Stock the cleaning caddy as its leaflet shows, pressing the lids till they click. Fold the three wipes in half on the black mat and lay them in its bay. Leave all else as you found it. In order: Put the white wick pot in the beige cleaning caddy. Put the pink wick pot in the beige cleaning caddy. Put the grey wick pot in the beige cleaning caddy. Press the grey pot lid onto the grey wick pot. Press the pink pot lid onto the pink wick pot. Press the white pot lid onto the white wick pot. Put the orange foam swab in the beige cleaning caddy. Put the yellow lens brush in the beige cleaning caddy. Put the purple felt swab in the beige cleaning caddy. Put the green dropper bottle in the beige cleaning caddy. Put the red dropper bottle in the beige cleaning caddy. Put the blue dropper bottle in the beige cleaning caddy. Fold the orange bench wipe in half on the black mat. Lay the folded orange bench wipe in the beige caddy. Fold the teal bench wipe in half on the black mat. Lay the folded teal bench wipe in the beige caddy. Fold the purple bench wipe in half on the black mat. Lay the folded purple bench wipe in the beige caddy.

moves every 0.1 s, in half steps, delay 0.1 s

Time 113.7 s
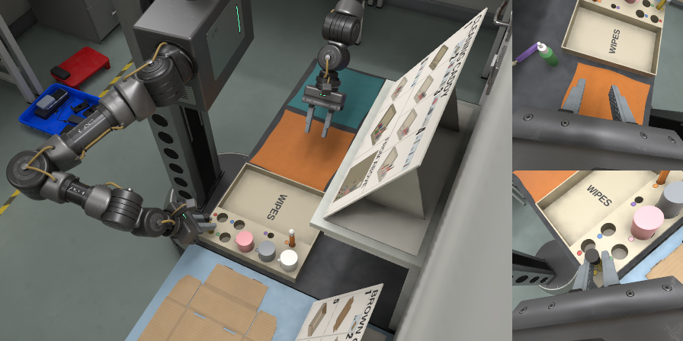C554 R445802425559571539554501416015e348737423 L518783485475579444409500541040e559714580

R500502500
hold
hold
R500500500500500498519
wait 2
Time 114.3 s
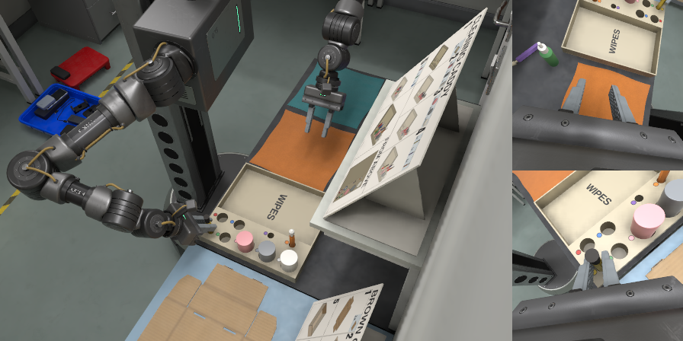C554 R445803425559571538554500416015e348737423 L518783485475579444409500541040e559714580

hold
hold
hold
hold
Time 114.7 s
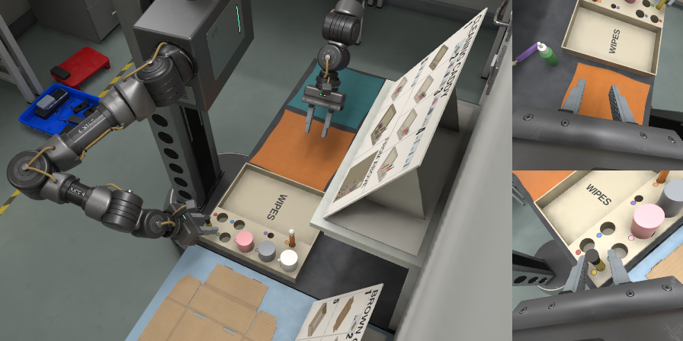C554 R445803425559571538554500416034e348737424 L518783485475579444409500541040e559714580

hold
hold
R496490499
R491478498
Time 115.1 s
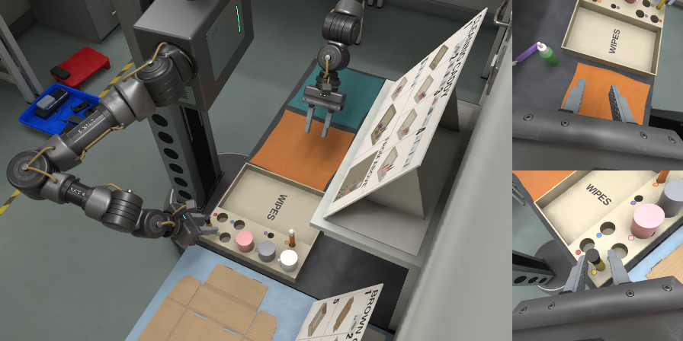C554 R445803425559571538554500416034e348737424 L518783485475579444409500541040e559714580

R486462492e491492508
R486448491e490490510
R498432488e495486505
R512424488e506484489
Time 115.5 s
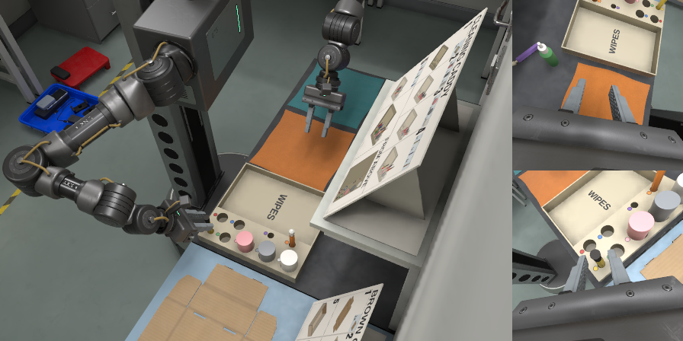C554 R442794423559571538554500416034e346736426 L518783485475579444409500541040e559714580

R539426488e525488469
R560440493
R579464497
R588486501500500500500
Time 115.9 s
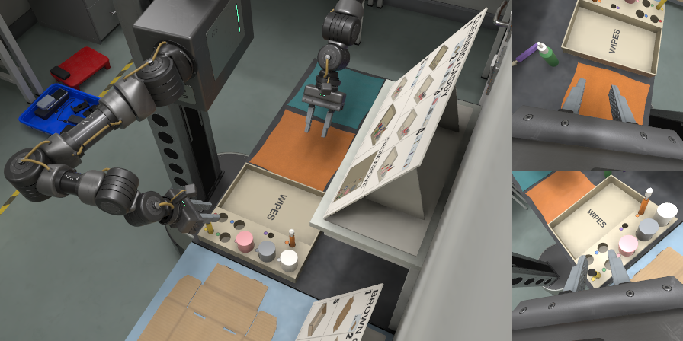C554 R451781421559571538554500416034e350733421 L518783485475579444409500541040e559714579

R590498503
R590502503
R593504504498500500500
R593506504
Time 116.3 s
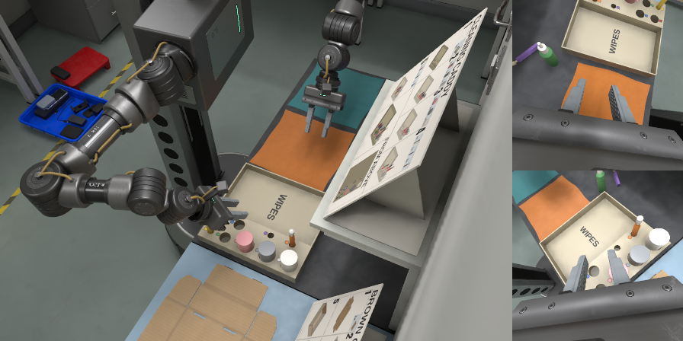C554 R469780422559571538554501416034e364730408 L518783485475579444409500541040e559714579

R591506505
R591506505
R591508507
R589510509
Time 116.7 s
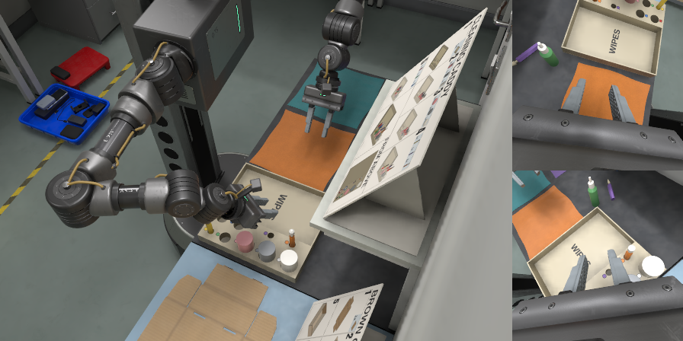C554 R488781423558572538554500416034e383726398 L518783485475579444409500541040e559714579

R590516511
R588518513498502500500
R587524516e597490483 Le500500502
R585526518
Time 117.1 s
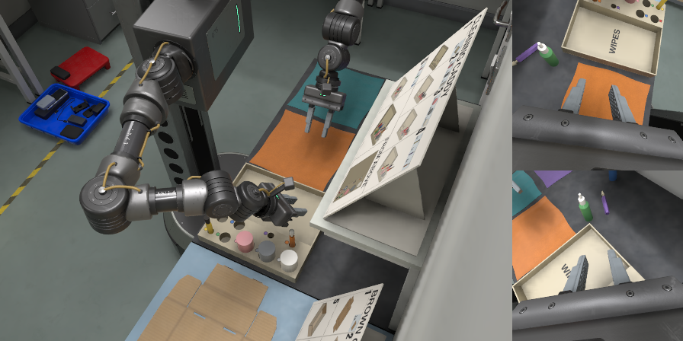C554 R507785426558572538554500416034e402724392 L518783485475579444409500541040e559714579

R583530519498500500500
R581534521498500502503
R580536523
R578536524
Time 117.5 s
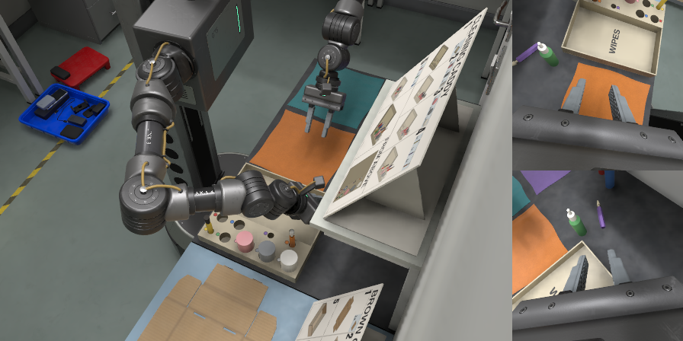C554 R524792430557573537554500416034e422724391 L518783485475579444409500541040e559714579

R572538523
R564540524
R556544526
R550546525
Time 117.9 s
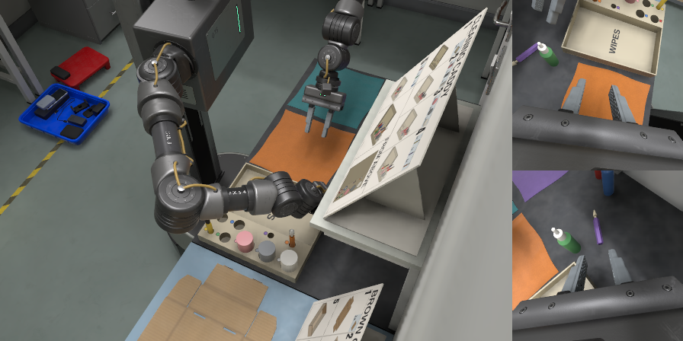C554 R538800435557573537554500416037e440727393 L518783485475579444409500541040e559714579

R543544522
R536540519
R527530515e535514514
R516520511e524506510
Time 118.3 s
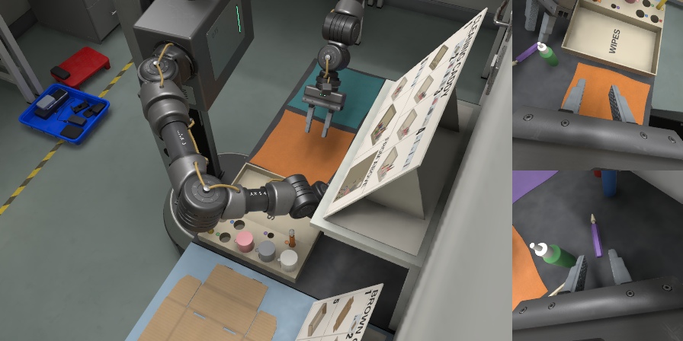C554 R547809439557573537554500416037e451733396 L518783485475579444409500541040e559714579

R507508507
hold
hold
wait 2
R507506503500500500497
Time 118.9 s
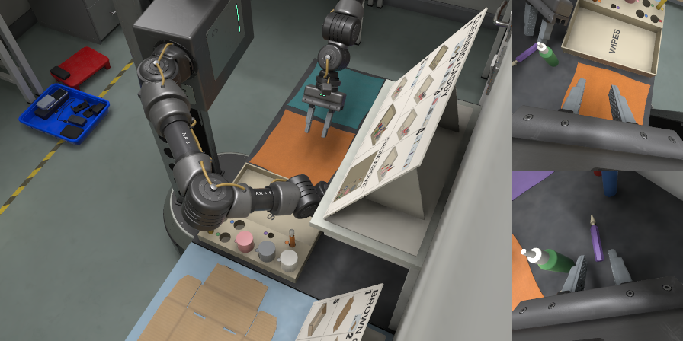C554 R548810440558573537554500416037e454733398 L518783485475579444409500541040e559714579

R511514506
R514520509
R514520509500500500496
R514518509
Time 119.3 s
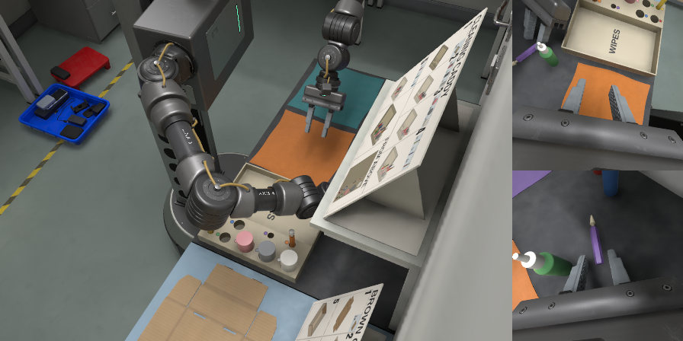C554 R550813441557573537554500416034e456735399 L518783485475579444409500541040e559714579

R512514508
R507508505
hold
R500500500
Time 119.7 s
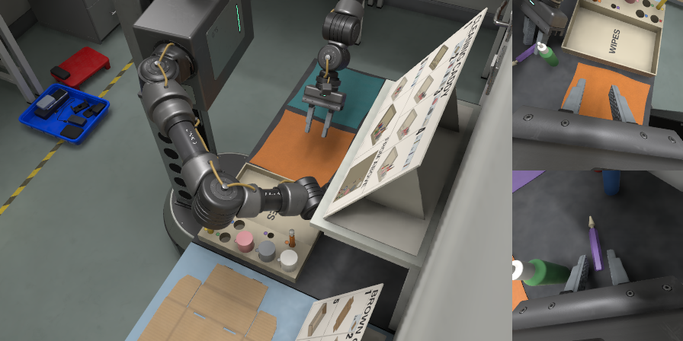C554 R553816443557573537554500416032e459737400 L518783485475579444409500541040e559714579

hold
hold
R500500500500500500495
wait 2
R500500502500500500495
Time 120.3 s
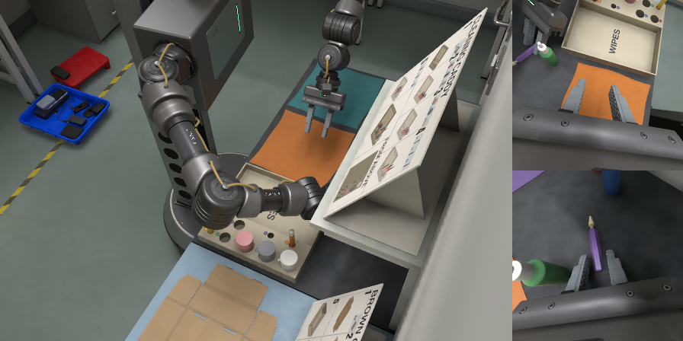C554 R553816443557573537554500416027e459737400 L518783485475579444409500541040e559714579

hold
R500500500500500500495
hold
R500498500500500500495
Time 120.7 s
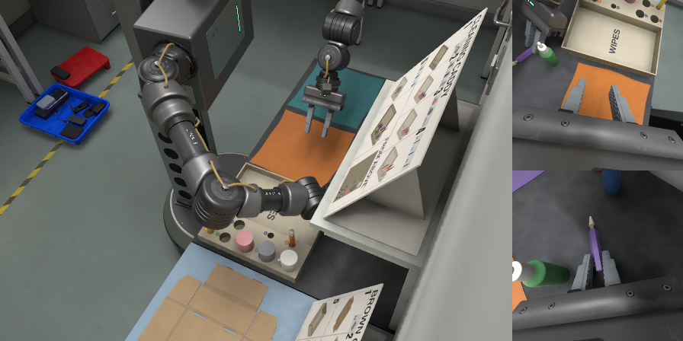C554 R553816443557573537554500416017e459737400 L518783485475579444409500541040e559714579

hold
R500498500500500500495
hold
R498500500500500500495
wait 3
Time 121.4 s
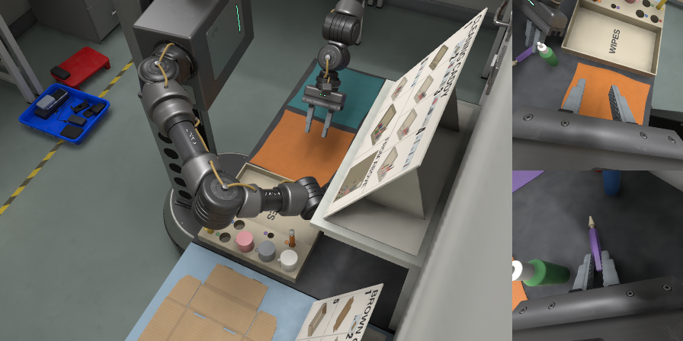C554 R553816443557573537554500416015e459737400 L518783485475579444409500541040e559714579

R495490497
R490478492
R481462487
R472450481
R458442473
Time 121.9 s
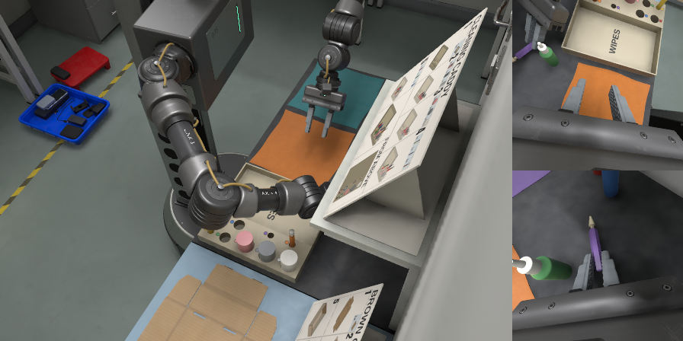C554 R551812441557573537554500416015e456735399 L518783485475579444409500541040e559714579

R445440468500498500500
R434440466
R431444469500496500500
R428442477500492500500
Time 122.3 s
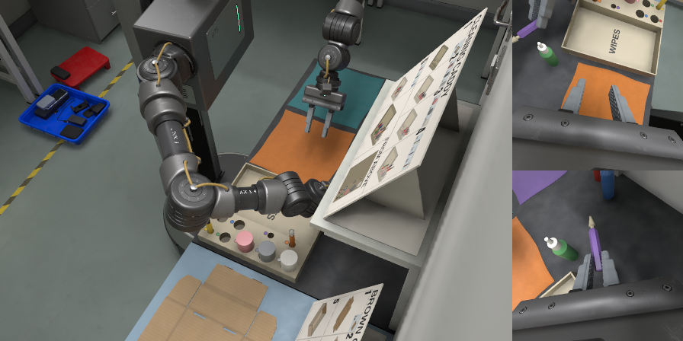C554 R540800435557573537554500416015e443728394 L518783485475579444409500541040e559714579

R427440494500486502500
R428440516500480502500
R432442536500474500500
R437448553500468500500e465474497
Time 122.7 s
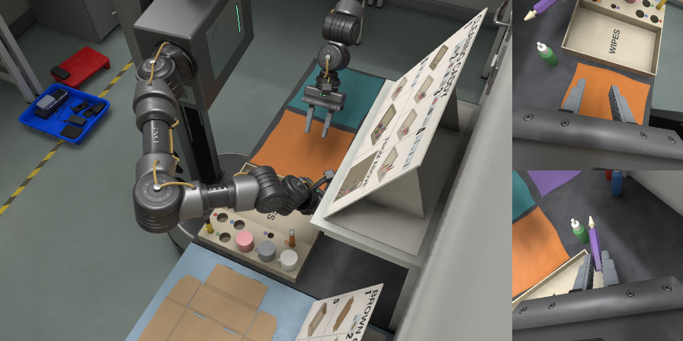C554 R525788433554573542561500421015e428722391 L518783485475579444409500541040e559714579

R441456564500464502500e484474499
R451468571500462502500
R460478569500464502500
R471486561502468500500
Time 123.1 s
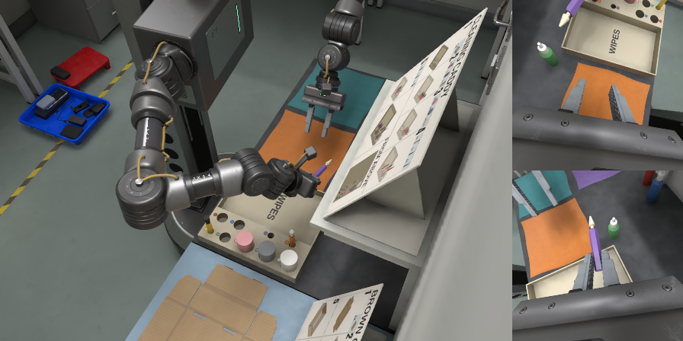C554 R513779445543573553578500437015e424718391 L518782485475579444409500541040e559714579

R477490549502474500500
R483494536500480500500
R488496525500486500500
R494498513
